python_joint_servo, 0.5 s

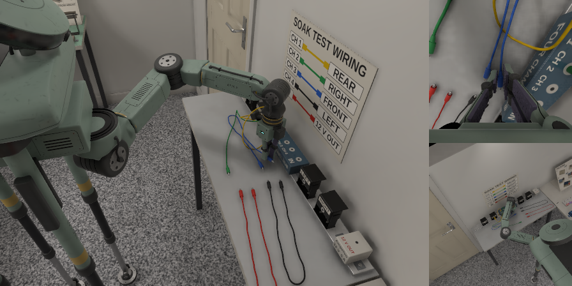R joints -53 103 88 98 -103 -90 20, 743 26 38, 0 0 -100, 91 42 0, 10. Torso joints 575. Base. Camera 375 -657 756, 19 73 -66, 97 -26 -1
arm.servo_j([-0.924, 1.798, 1.536, 1.712, -1.803, -1.570, 0.351])
arm.gripper.move(0.010)
torso.move(0.575)
base.move(0.000, 0.000, 0.000)

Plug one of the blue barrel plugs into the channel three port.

arm.servo_j([-1.003, 1.881, 1.379, 1.787, -1.774, -1.564, 0.619])
arm.gripper.move(0.000)
